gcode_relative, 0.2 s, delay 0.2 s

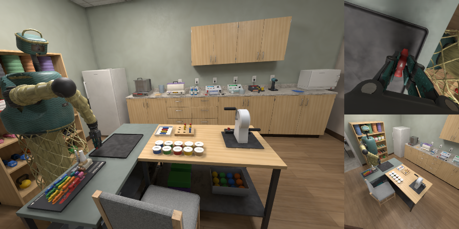R 434 -23 49, 1 0 -100, -100 4 -1, 21. Base. Camera 1313 -1060 712, -16 93 -33, 99 15 -6

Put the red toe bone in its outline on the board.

G91 G1 X0.1 Y-0.2 Z4.8 A0.0 B0.0 C0.0 S8.7
